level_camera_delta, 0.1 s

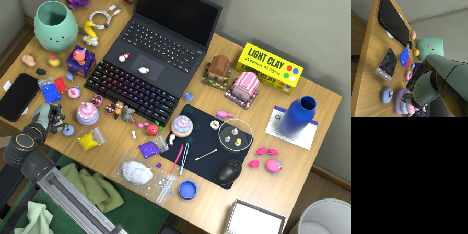R -232 1412 562, 62 74 25, -37 0 93, 4, tips 15 33 124, 16 60 125, 6 44 75, -10 40 66. Camera 1470, 7 92 38, 100 -8 0

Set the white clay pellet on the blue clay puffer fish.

R500498500500500500501t500500500i500500500m500500499r500500500
